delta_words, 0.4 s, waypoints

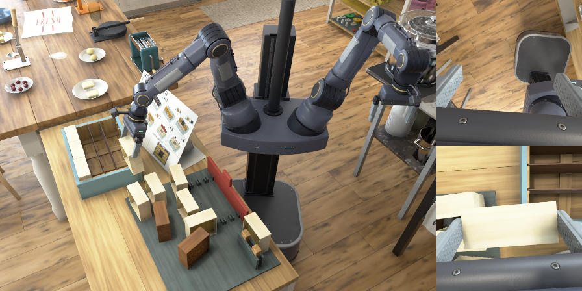R -322 1069 1101, -31 93 -18, -49 0 87, 107. L 583 858 1025, 0 100 0, -100 0 4, 110. Base. Camera 1314, 1 70 72, 100 -2 0

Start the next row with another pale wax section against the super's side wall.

R left 121 down 2 away 100 cw 1 tipright 1 close 9 L right 0 tipaway 0 B500500500
